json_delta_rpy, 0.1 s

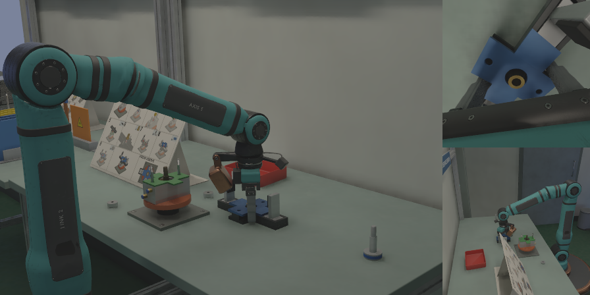R 566 -45 17, 0 0 -100, -66 -75 0, 92. Camera -416 -1111 584, 62 74 -26, 76 -65 -4

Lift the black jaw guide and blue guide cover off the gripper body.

{"arm": {"position": {"x": -0.5, "y": -0.3, "z": -3.1}, "grip": 0.95}}
